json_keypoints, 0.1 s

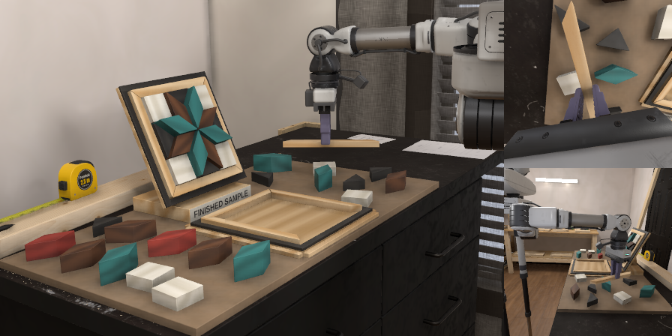R 716 -289 114, 0 -1 -100, -47 89 -1, 18. Base. Camera -95 1076 460, 58 -77 -25, -80 -59 -4
{"arm": {"points": [716.4, -288.0, 233.7, 725.3, -306.1, 113.9, 707.5, -272.4, 113.5]}, "base": [0.0, 0.0, 0.000]}

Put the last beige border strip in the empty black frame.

{"arm": {"points": [685.3, -243.7, 235.5, 693.4, -256.5, 115.5, 676.2, -231.6, 115.5]}}
